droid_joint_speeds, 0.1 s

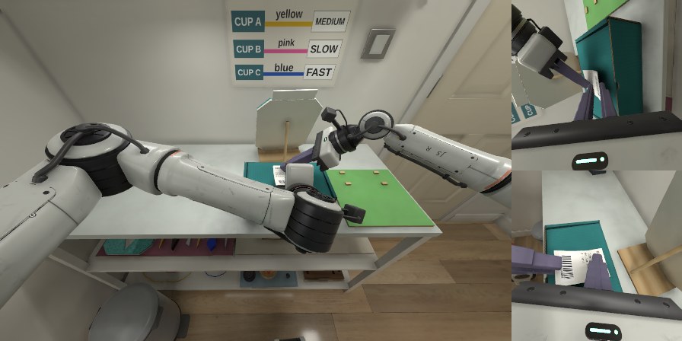R joints 69 53 -68 97 -81 56 -30, 555 -133 132, 30 65 -70, 91 -41 1, 0. L joints 90 -5 -98 107 -145 95 16, 468 -125 149, 79 -15 -60, -59 6 -80, 14. Torso joints 303. Base. Head -4 43. Camera 153 -6 498, 73 -6 -68, -8 -100 0

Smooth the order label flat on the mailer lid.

[0.05, 0.12, 0.00, 0.26, -0.05, 0.01, 0.20, 1.00, 0.32, 0.59, 0.12, 0.59, 0.43, -0.24, -0.10, 0.89, 0.002, 0.000, 0.000, 0.00, 0.00, 0.00]
